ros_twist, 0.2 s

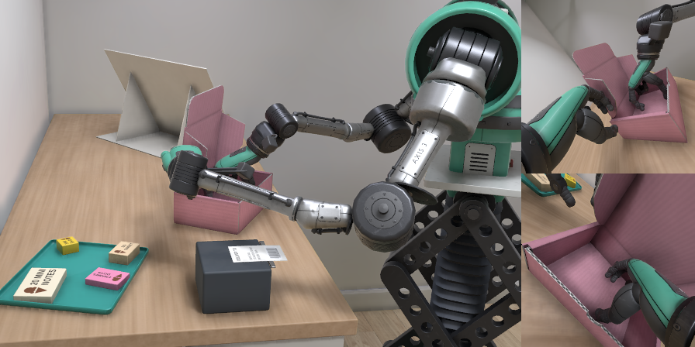R 483 65 877, 1 0 -100, 97 26 1, 64, tips 13 6 124, 23 86 125, 6 83 125, -9 41 64, -21 40 59. L 513 212 964, 27 -54 -79, -40 69 -61, 29, tips 15 -25 124, 23 -67 124, 6 -70 125, -10 -40 66, -21 -40 60. Base. Camera -6 1339 1403, 30 -90 -31, -94 -33 5

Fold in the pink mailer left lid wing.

right_twist: {linear: {x: 0.000, y: 0.000, z: 0.000}, angular: {x: 0.00, y: 0.00, z: 0.00}}
right_gripper: {position: 0.063}
right_thumb: {thumb_x: 0.000, thumb_y: 0.000, thumb_z: 0.000}
right_index: {index_x: 0.000, index_y: 0.000, index_z: 0.000}
right_middle: {middle_x: 0.000, middle_y: 0.000, middle_z: 0.000}
right_ring: {ring_x: 0.000, ring_y: 0.000, ring_z: 0.000}
right_little: {little_x: 0.000, little_y: 0.000, little_z: 0.000}
left_twist: {linear: {x: 0.004, y: -0.106, z: 0.017}, angular: {x: 0.06, y: -0.08, z: 0.61}}
left_gripper: {position: 0.030}
left_thumb: {thumb_x: 0.000, thumb_y: 0.000, thumb_z: 0.000}
left_index: {index_x: 0.000, index_y: 0.000, index_z: 0.000}
left_middle: {middle_x: 0.000, middle_y: 0.000, middle_z: 0.000}
left_ring: {ring_x: 0.000, ring_y: 0.000, ring_z: 0.000}
left_little: {little_x: 0.000, little_y: 0.000, little_z: 0.000}
cmd_vel: {linear: {x: 0.000, y: 0.000}, angular: {z: 0.00}}
